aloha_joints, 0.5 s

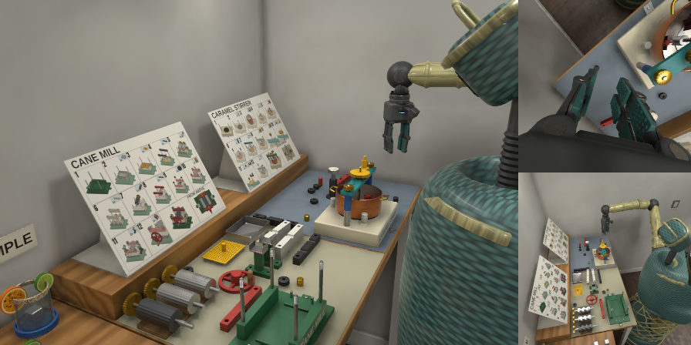R joints 155 61 36 109 -62 -88 61, 628 -420 211, -1 1 -100, 46 89 0, 34. Torso joints 514. Base. Camera -284 712 632, 79 -51 -34, -55 -83 -3
[2.697, 1.059, 0.630, 1.910, -1.086, -1.536, 1.071, 0.31, 0.514, 0.000, 0.000, 0.000]

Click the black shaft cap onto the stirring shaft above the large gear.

[2.604, 1.132, 0.556, 1.963, -1.226, -1.411, 1.068, 0.31, 0.514, 0.000, 0.000, 0.000]
